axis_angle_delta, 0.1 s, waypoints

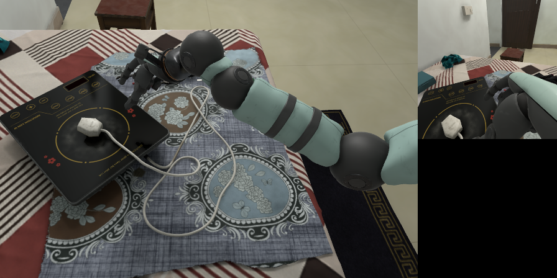R 617 -364 187, 61 15 -77, 16 -99 -6, 44, tips 15 6 124, 24 86 126, 5 43 74, -11 40 66, -27 37 60. Camera 500 118 635, -10 -60 -79, -99 9 6

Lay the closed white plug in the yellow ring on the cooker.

position: -0.9 -0.1 0.4; rotation: 0.11 -0.10 0.99 0.6; gripper: 4.5; thumb: 0.0 0.0 0.0; index: 0.0 0.0 0.0; middle: 0.0 0.0 0.0; ring: 0.0 0.0 0.0; little: 0.0 0.0 0.0
